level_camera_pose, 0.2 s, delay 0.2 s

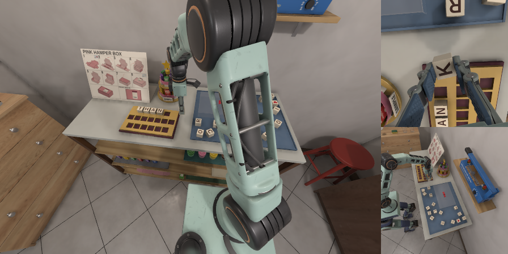R -48 510 501, 1 100 -1, 7 -1 -100, 33. Base. Camera 1431, 0 81 59, 100 0 0
R488628375501600499507499400033 B500500500

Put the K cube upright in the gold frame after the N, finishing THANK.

R466630382500600500487500401027
